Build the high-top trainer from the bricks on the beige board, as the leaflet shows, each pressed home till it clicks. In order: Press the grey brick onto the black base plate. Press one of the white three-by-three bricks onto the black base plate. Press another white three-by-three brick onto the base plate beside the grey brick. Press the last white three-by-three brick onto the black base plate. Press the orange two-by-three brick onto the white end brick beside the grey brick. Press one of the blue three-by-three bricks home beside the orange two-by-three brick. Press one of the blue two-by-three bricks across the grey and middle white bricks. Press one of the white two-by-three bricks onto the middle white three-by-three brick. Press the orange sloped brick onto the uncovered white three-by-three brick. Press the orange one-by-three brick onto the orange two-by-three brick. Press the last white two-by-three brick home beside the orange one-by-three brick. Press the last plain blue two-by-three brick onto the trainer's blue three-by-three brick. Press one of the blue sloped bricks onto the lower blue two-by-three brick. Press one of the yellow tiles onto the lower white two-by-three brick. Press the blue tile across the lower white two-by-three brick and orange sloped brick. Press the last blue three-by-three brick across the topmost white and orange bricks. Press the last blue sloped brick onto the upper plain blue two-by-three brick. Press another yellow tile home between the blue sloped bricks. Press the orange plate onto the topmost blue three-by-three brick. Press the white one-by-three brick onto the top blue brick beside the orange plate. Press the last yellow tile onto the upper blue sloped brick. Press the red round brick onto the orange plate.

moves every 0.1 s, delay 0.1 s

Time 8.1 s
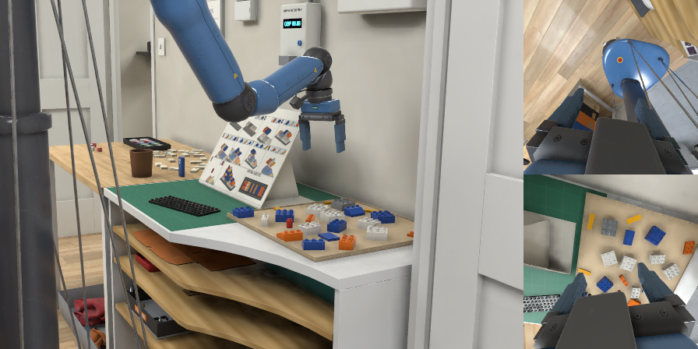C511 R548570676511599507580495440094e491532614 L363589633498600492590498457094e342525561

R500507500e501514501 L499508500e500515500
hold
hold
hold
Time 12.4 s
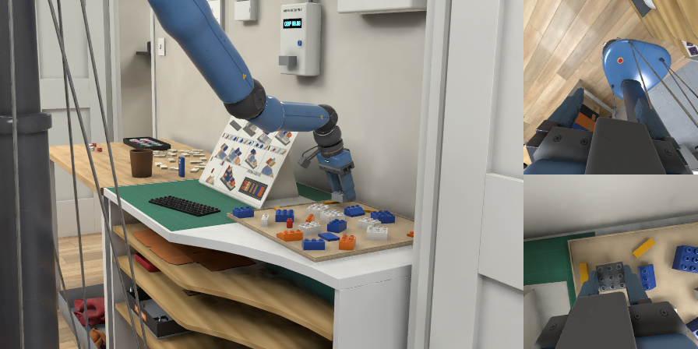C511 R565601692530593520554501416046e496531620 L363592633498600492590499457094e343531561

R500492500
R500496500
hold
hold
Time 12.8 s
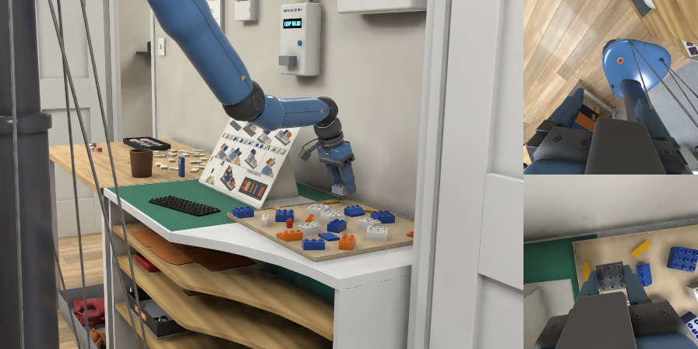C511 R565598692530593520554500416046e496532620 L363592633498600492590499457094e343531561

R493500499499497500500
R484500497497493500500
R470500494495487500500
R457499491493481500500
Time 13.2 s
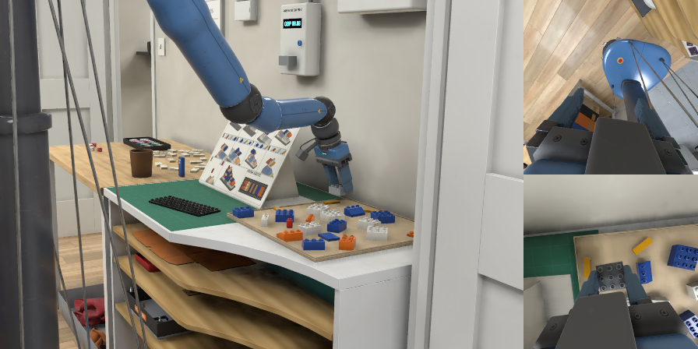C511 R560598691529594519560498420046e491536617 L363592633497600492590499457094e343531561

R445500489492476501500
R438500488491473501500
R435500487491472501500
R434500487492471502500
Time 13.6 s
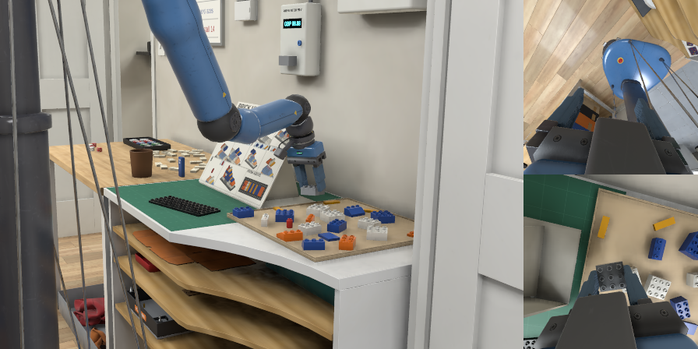C511 R536597685522596517585490448046e478546607 L363592633498600492590499457094e343531561

R435501489493471503500
R435501492494471503500
R436502500496471504500
R436504509498471505500
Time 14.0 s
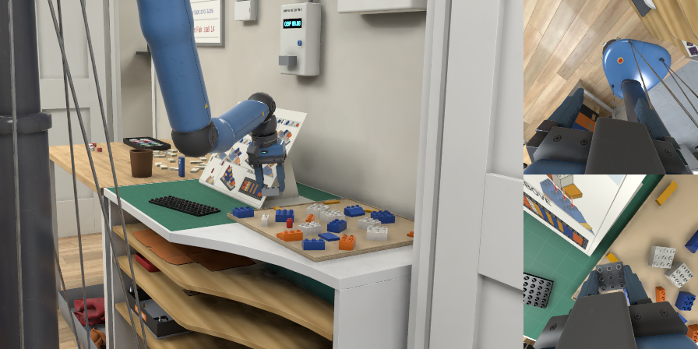C511 R508598681512598515599489490046e467551599 L363592633498600492590499457094e343531561

R437505517500472506500
R438505524503473508500
R437505528505473508500
R438505528506473508500
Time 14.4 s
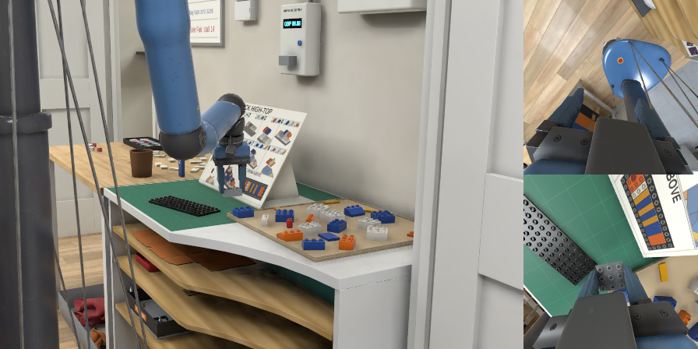C511 R484600687499598518596497527046e464551600 L363592633498600492590499457094e343531561

R440505527507474507500
R444506525508476506500
R454508521507481505500
R467509515506487504500
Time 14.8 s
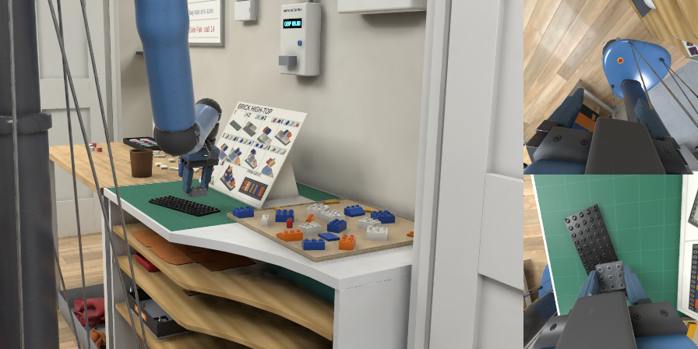C511 R458602698481596523579501561046e460549605 L363592633498600492590499457094e343531561

R481508509504493503500
R492507504502497502500
R498503502
hold
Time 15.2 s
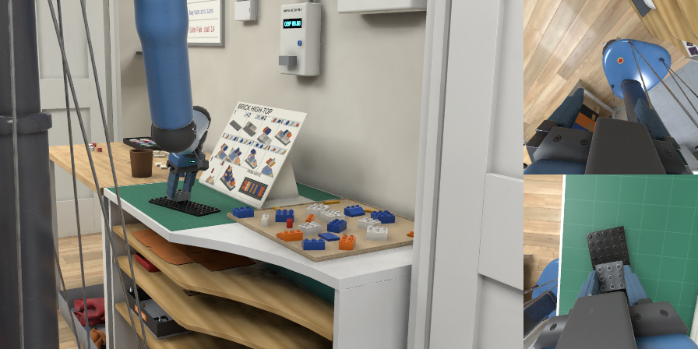C511 R448606702474593525570500571046e458548608 L363592633498600492590499457094e343531561

hold
R500500500
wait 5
R499502500500499499500
R499503501
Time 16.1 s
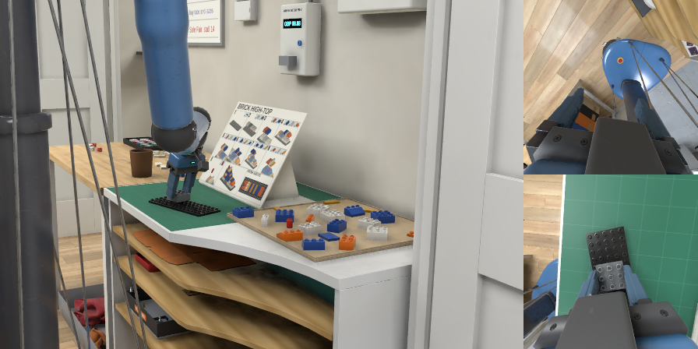C511 R448606702474593525570500571046e458548608 L363592633498600492590499457094e343531561

R499504501
R500504501
R500503500
R500502500
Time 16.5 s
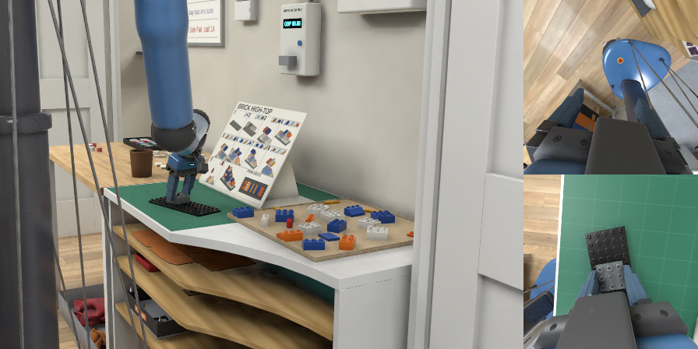C511 R447608703474593525570500572046e458548608 L363592633498600492590499457094e343531561

R500502500
hold
hold
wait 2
R500505500
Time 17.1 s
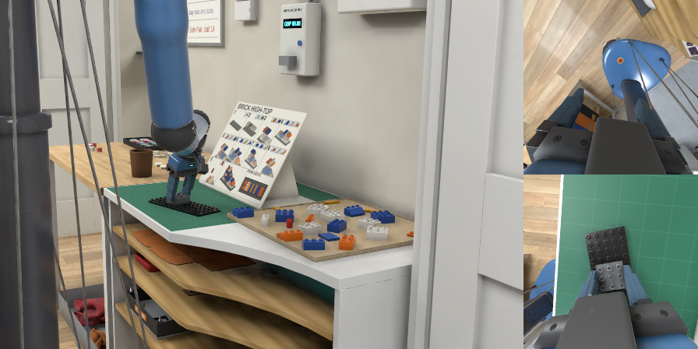C511 R447608703474593525570500572046e458548608 L363592633498600492590499457094e343531561

R499507500
R499510500
R499513500499500499500 L501500501
R499515501
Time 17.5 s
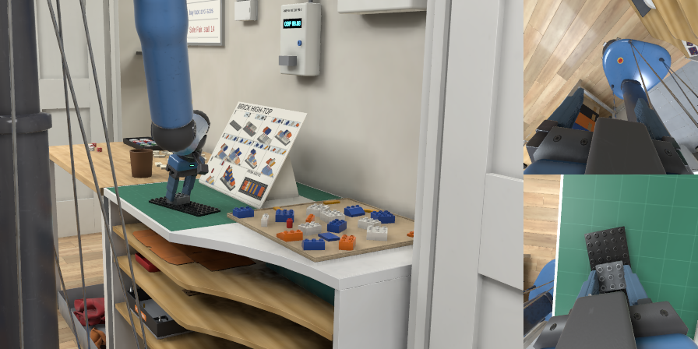C511 R447609703475593526570499572046e458548609 L363592632498600492590499457094e342531561

R499516501
hold
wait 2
R499515500
hold
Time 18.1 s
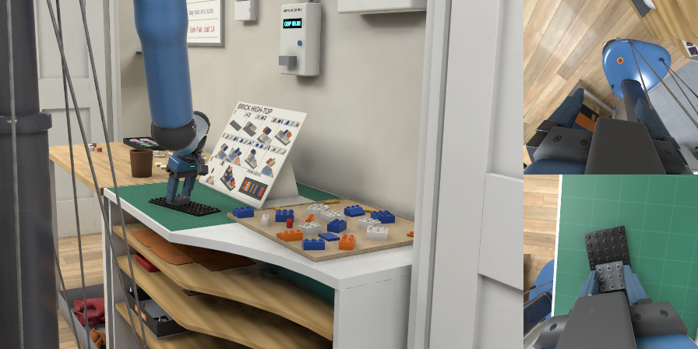C511 R447609703474593525570500572046e458548609 L363592632498600492590499457094e342531561

hold
R500507499
R500501499500500500512
R500500499
R500499499
hold
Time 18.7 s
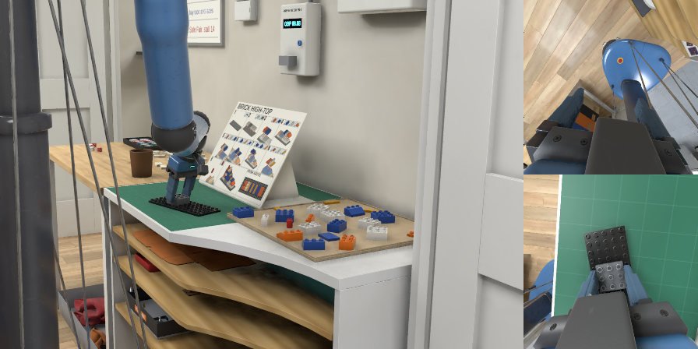C511 R447609703474593525570500572058e458548608 L363592633498600491590498457094e342532561

hold
R500496500
R501493500
R506488498499499499500
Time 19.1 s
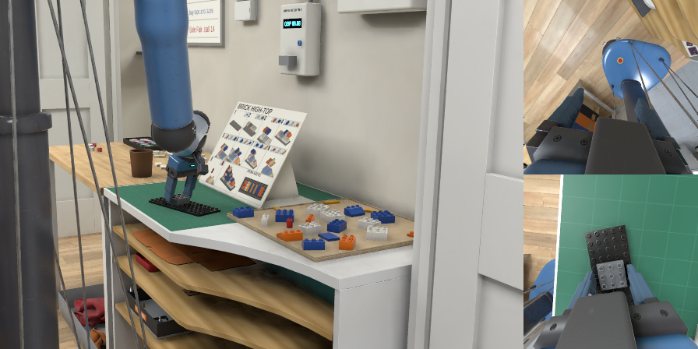C511 R447608703474593525570500572058e458548608 L363592633498600492590499457094e342531561

R513485494
R526486488499498498500
R538490481498498497500
R548494477498497496500
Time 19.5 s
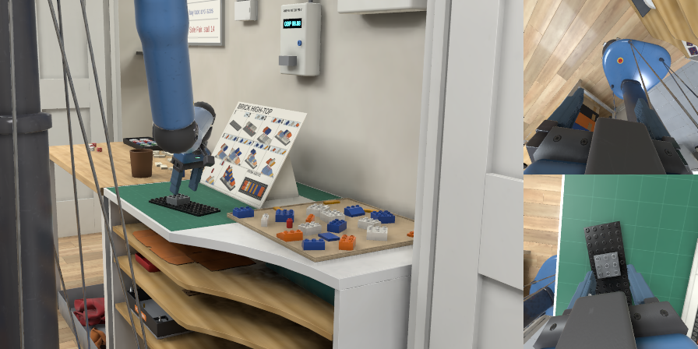C511 R454602700476594524568499573058e460549606 L363592633498600492590498457094e342531561

R555497475497497495500
R558499473496497495500
R558499474497496495500
R559500476496496495500
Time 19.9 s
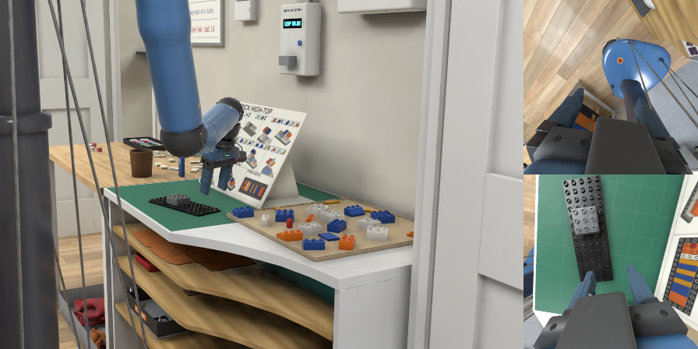C511 R480600688482597519564498576058e467550601 L363592633498600492590499457094e342531561

R560500479496496494500
R561499483496495494500
R563500486495495494500
R564500489494495494500
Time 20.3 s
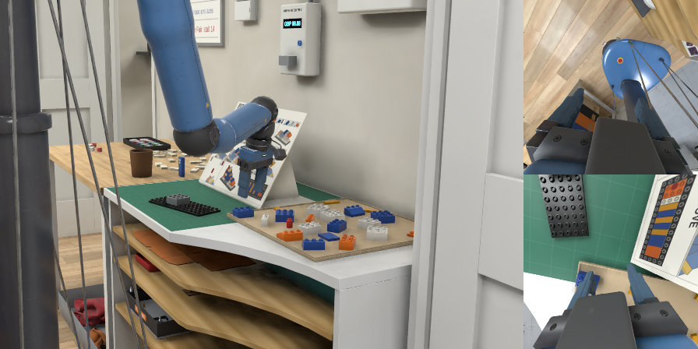C511 R503600680487598513559497580058e472549603 L363592633498600492590499457094e342531561

R564500489494495494500
R560501490495495494500
R555502491495495494500
R544504493496496495500
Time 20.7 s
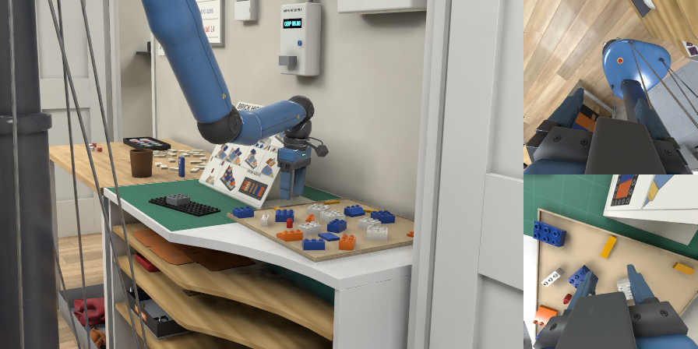C511 R530601676495600505553499585058e485542610 L363592633498600492590499457094e342531561

R532507495497497496500
R517508497
R507506499
hold
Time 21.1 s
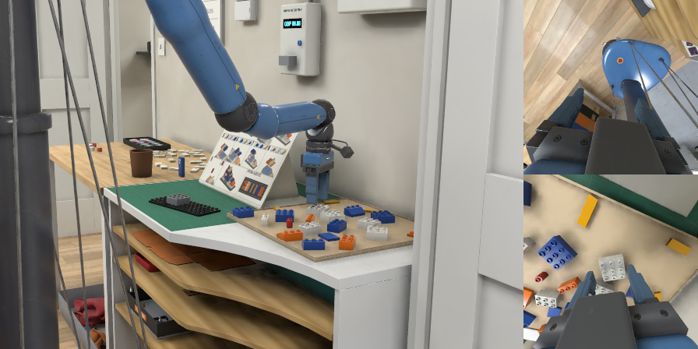C511 R545604673499600500549501587058e493537614 L363592633498600492590499457094e342531561

hold
R500500501
hold
hold
hold
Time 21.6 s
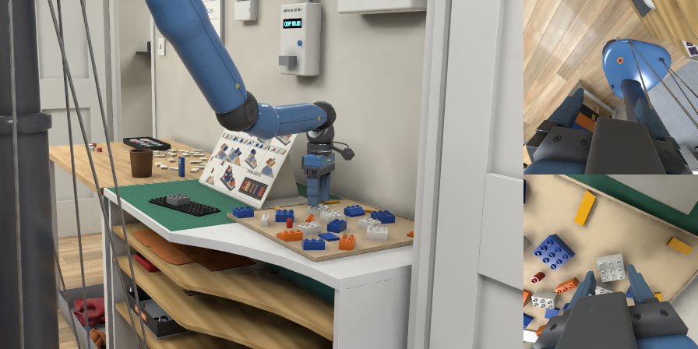C511 R545604674500600500549500587058e493537614 L363592633498600492590499457094e342531561

R500505501
R500511501
R500512501
R501511501
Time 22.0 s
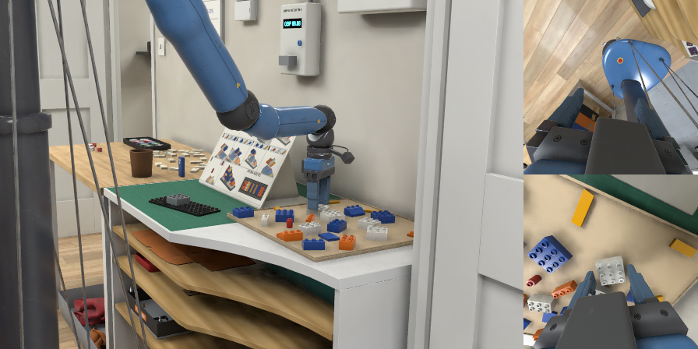C511 R545608674500600500549500587058e493536615 L363592633498600492590499457094e342531561

R500507500
hold
hold
R500500500500500500460
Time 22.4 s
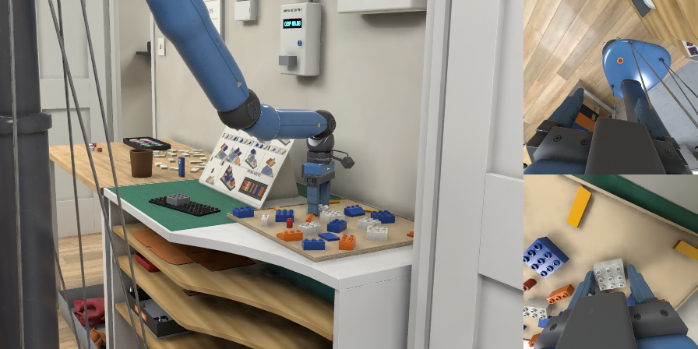C511 R546610674500600500549500587058e494536615 L363592633498600492590499457094e342531561

R500500500500500500460
R500499500500500500460
hold
R500500500500500500460
R500501500500500500490
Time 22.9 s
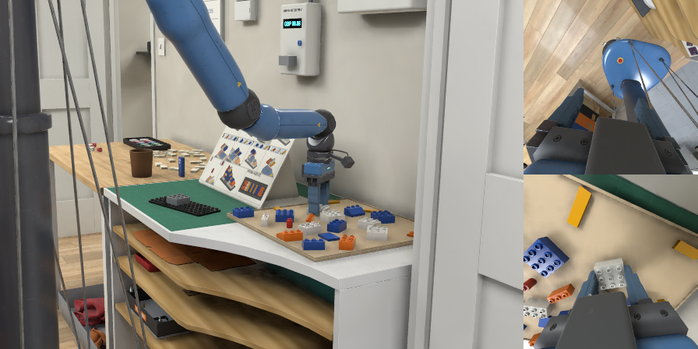C511 R546610674500600500549500587046e494536615 L363592633498600492590499457094e342531561

R500500500500500500490
R500498500500500500490
R500494500
R500488500
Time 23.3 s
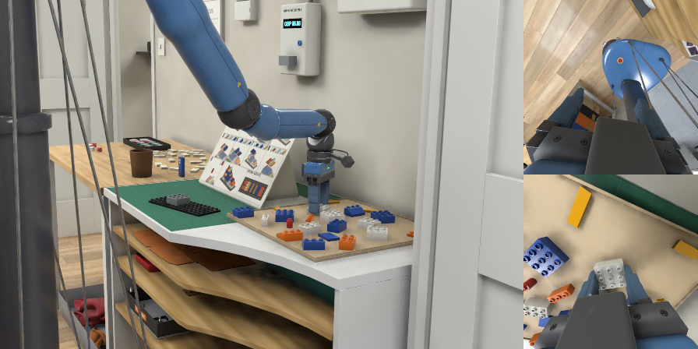C511 R546609674500600500549500587046e494536615 L363592633498600492590499457094e342531561

R500483500
R500481499
R500482500
R500487500
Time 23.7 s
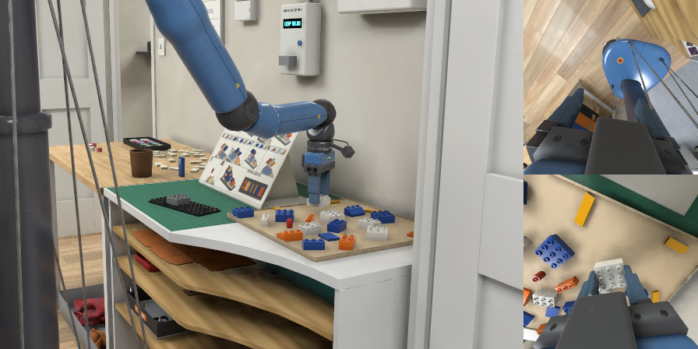C511 R546601674500600500549500587046e493537614 L363592633498600492590499457094e342531561

R500492500
R500496500
hold
hold
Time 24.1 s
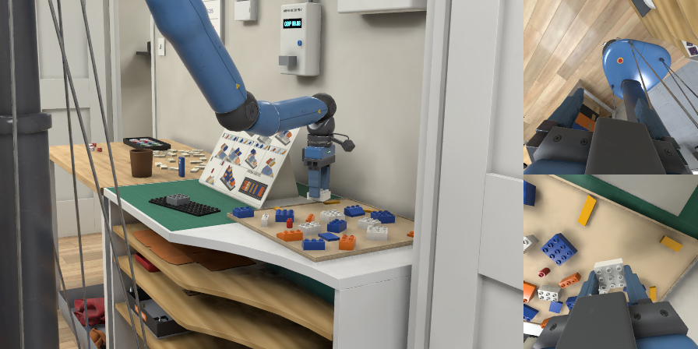C511 R546599674500600500549500587046e493537614 L363592633498600492590499457094e342531561

hold
R493498500
R483497500500501500500
R469495500500503500500
R456493502500504500500
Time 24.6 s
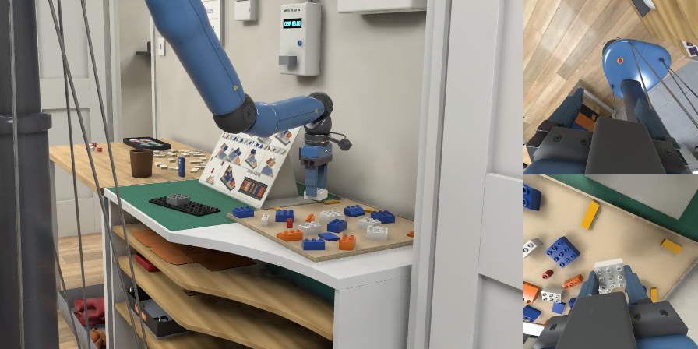C511 R541598674500600500550500586046e488540612 L363592633497600492590499457094e342531561

R446493506500504500500
R440495511500505501500
R438498517499505501500
R438501522499504501500
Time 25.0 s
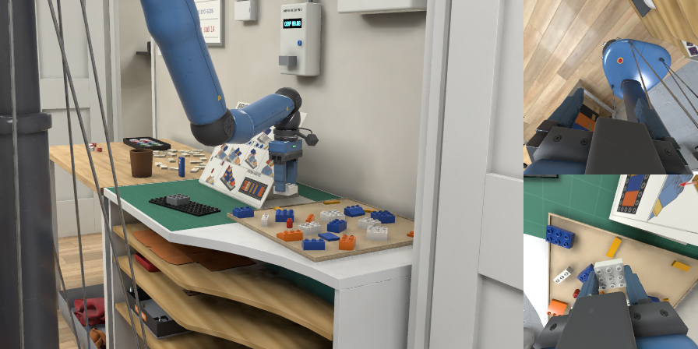C511 R517595677500600500556500583046e475546609 L363592633498600492590499457094e342531561

R439503526500504501500
R440504528500504501500
R440504529500504500500
R439504529500504500500
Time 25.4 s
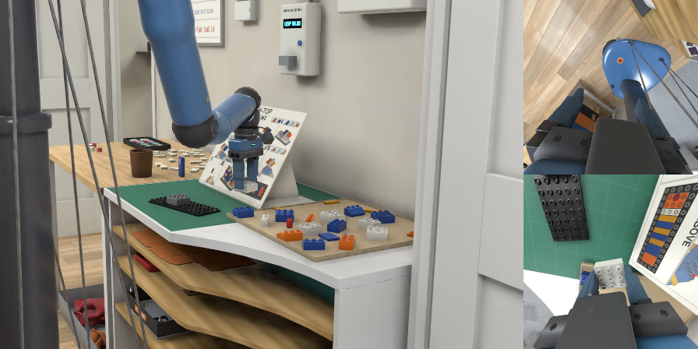C511 R490597688500600499561501579046e467545613 L363592633497600492590499457094e342531561

R440504528501504500500
R440504528501504501500
R441504529500504501500
R442504529500504500500
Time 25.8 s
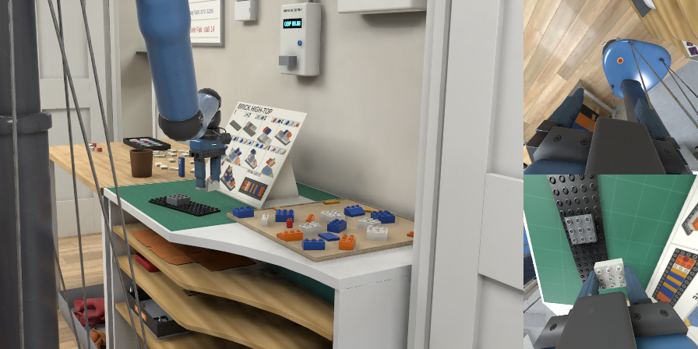C511 R463599700500600499566500575046e458541622 L363592633498600492590499457094e342531561

R447507525501503500500
R456510521501502501500
R469513515500502501500
R482514509
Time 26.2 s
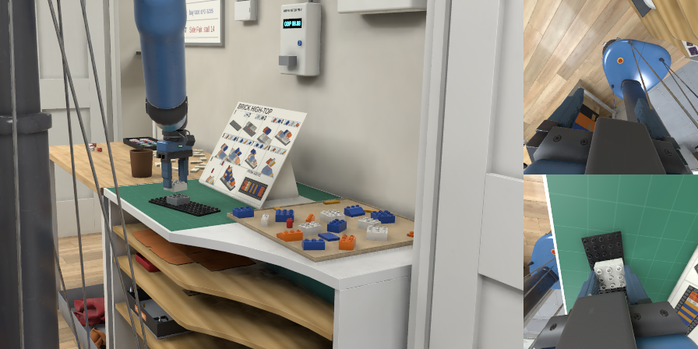C511 R441603710500600499569500572046e449533633 L363592633498600492590499457094e342531561

R492512504
R499509501
hold
hold
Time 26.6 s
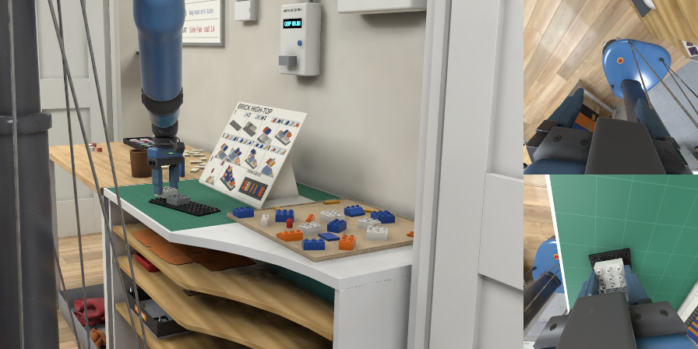C511 R438607712500600499570501572046e448530635 L363592633498600492590499457094e342531561

hold
hold
R500500500
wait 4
R502501498501501500500
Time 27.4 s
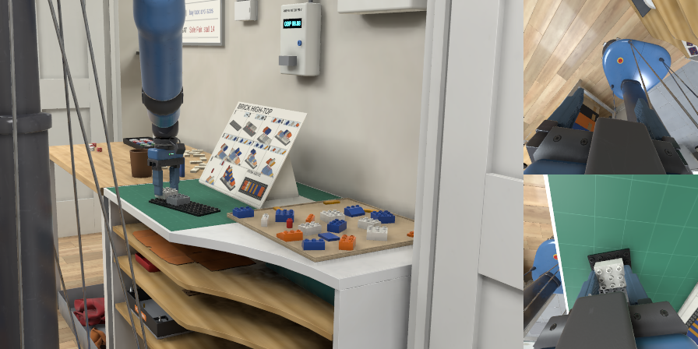C511 R438608712500600499570501572046e448530635 L363592633498600492590499457094e342531561

R504503497
R503504497
R501503499
R500504500
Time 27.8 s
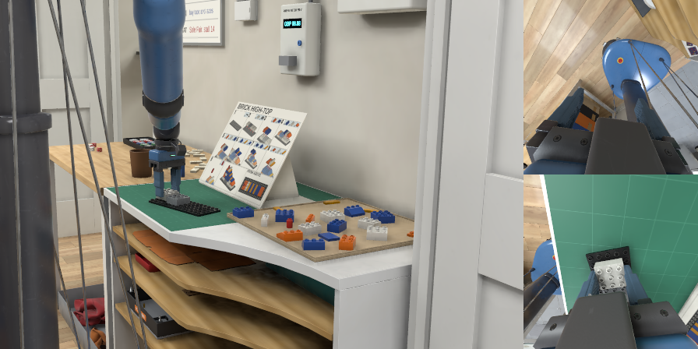C511 R439609711500600500570500571046e449532633 L363592633498600492590499457094e342531561

R500503500
hold
hold
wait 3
R500505500
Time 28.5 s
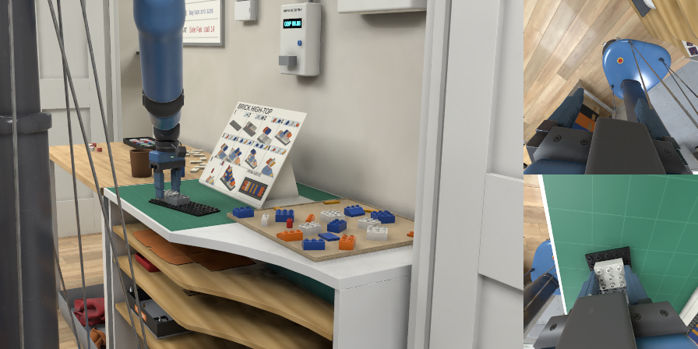C511 R439609711500600500570500571046e449532634 L363592633498600492590499457094e342531561

R500508500
R500510500
R500513500
R500515500
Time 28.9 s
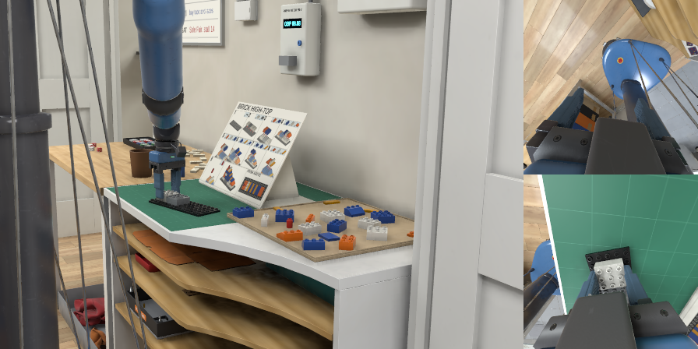C511 R439610711500600500570500571046e449530635 L363592632498600492590499457094e342531561

R500516499
R500515499
hold
hold
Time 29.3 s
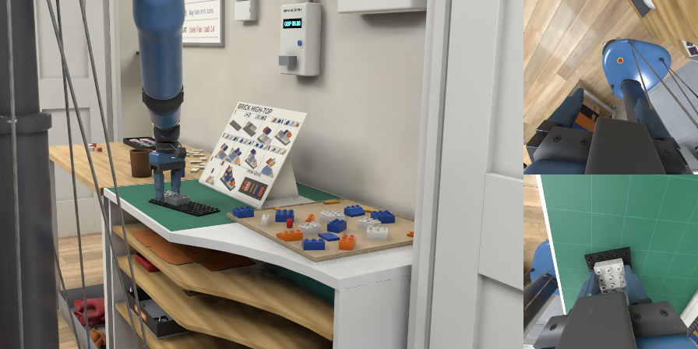C511 R439610711500600500570500571046e449530636 L363592632498600492590499457094e342531561

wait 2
R500507499
R500501499500500500512
R500499499
hold
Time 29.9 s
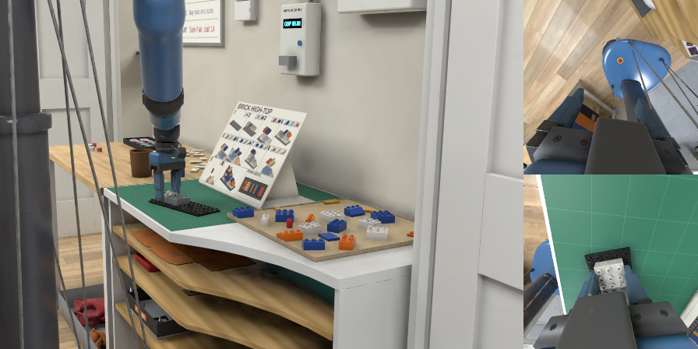C511 R439610711500600500570500571046e449532634 L363592633498600492590499457094e342532561

hold
hold
hold
R500500501
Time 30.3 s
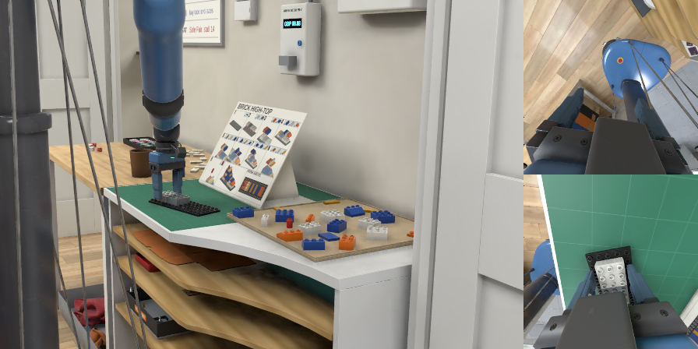C511 R439610711500600500570500571058e449532634 L363592633498600492590499457094e342531561

R500497501
R501492500
R504485498
R509481495500501500500
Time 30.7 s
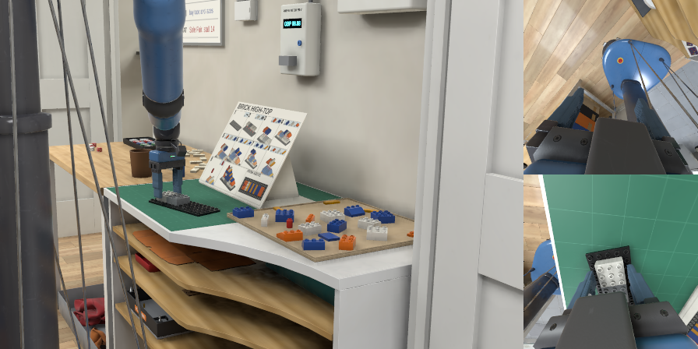C511 R440608711500600500570500571058e449532633 L363592633498600492590499457094e342531561

R520482490500502500500
R532485484500503500500 L500500500
R545490478500504500500
R554496474500505500500
